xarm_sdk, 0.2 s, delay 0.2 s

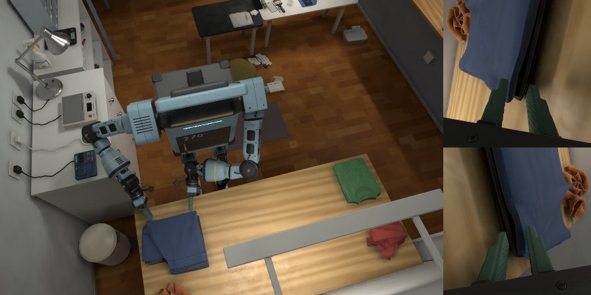R 324 -359 848, 78 27 -56, 58 0 81, 24. L 322 -142 845, 78 -26 -57, -58 0 -81, 25. Base. Camera 763 -71 2414, -43 10 -90, 24 97 -1
right.set_servo_cartesian([323.7, -359.2, 848.2, 124.7, -9.0, 102.5])
right.set_gripper_position(182)
left.set_servo_cartesian([322.1, -141.9, 845.3, -124.9, -8.6, -102.2])
left.set_gripper_position(190)
base.move(0.0, 0.0, 0.0)

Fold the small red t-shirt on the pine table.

right.set_servo_cartesian([310.9, -362.8, 854.2, 124.7, -9.1, 102.5])
right.set_gripper_position(205)
left.set_servo_cartesian([309.6, -138.3, 850.4, -124.8, -8.5, -102.1])
